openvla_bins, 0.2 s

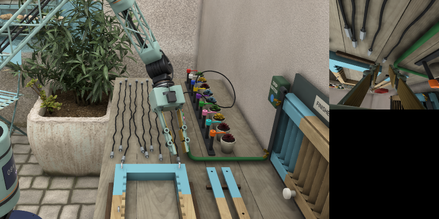R 54 146 1262, 23 94 -25, 93 -13 35, 36. Base. Camera 756, 5 -89 -45

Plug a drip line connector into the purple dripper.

128 129 128 128 128 128 41 128 128 128
